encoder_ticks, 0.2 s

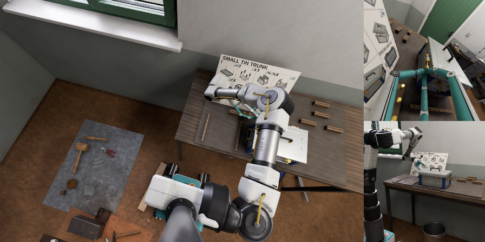R joints 101 6 -139 85 102 -111 -100, 533 -275 123, -25 -89 -39, -97 23 8, 0, tips 0 -6 199, 5 3 200, -5 3 199. Torso joints 400. Base. Camera 45 12 1049, 34 11 -93, 29 -96 0
3194,2113,466,3016,3204,786,907,0,0,-6,199,5,3,200,-5,3,199,400,0,0,2048

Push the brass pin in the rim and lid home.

3197,2121,463,3024,3199,788,906,0,0,-1,198,-2,-1,197,1,-1,197,400,0,0,2048
